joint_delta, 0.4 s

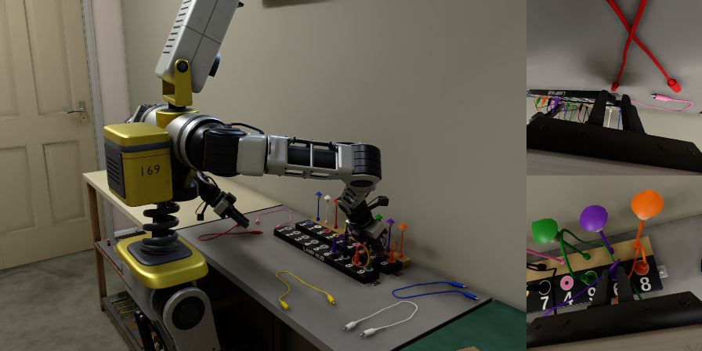R joints 83 28 -120 81 45 -43 84, 589 -161 51, 57 1 -82, 2 -100 0, 11. L joints 58 78 -111 118 -24 -17 -89, 377 258 44, 62 -40 -67, 54 84 0, 24. Torso joints 474. Base. Camera -415 -1078 643, 53 81 -27, 84 -55 -1

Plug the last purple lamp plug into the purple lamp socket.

R481494500480498511497489 L502499499499504501498500
